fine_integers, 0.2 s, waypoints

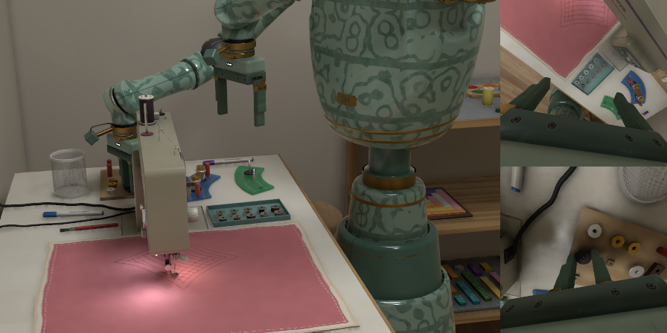R 486 -375 25, -1 0 -100, 2 -100 0, 27. L 410 -43 252, 0 0 -100, 0 -100 0, 110. Base. Camera 1397 1222 696, -59 -74 -33, -78 63 -2
48595,-37456,2531,31392,304,-157,2671,40955,-4308,25176,-31403,6,46,11000,0,0,0

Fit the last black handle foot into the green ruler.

48631,-37469,2775,31392,312,-133,2376,40942,-4323,25179,-31403,7,45,11000,3,-8,2
